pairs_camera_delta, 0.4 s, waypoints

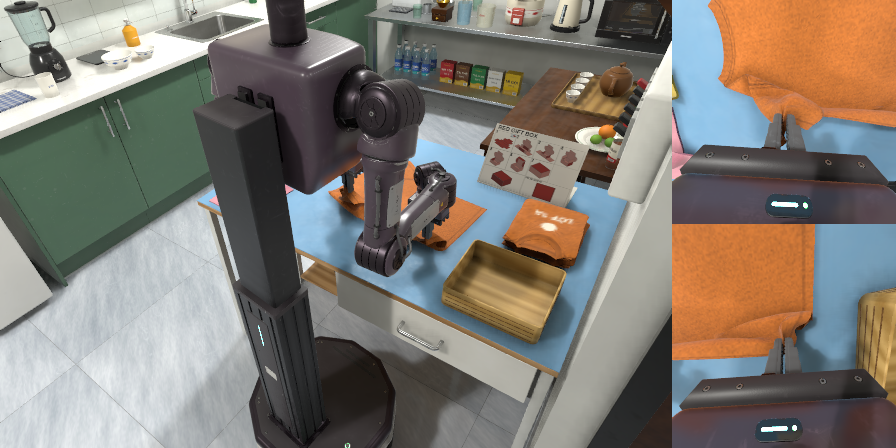R 269 28 1331, 10 75 65, 74 38 -55, 3. L 41 -119 1470, 9 74 67, 75 39 -54, 7. Base. Camera 1739, -6 -77 -63

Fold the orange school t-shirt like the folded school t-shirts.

R: position x=-17 y=+10 z=-11 rotation rx=+7.1 ry=+3.5 rz=-4.9 grip=-2 | L: position x=-27 y=+21 z=-25 rotation rx=+7.1 ry=+3.9 rz=-5.4 grip=+1 | base forward=+0 left=+0 turn_left=+0.0
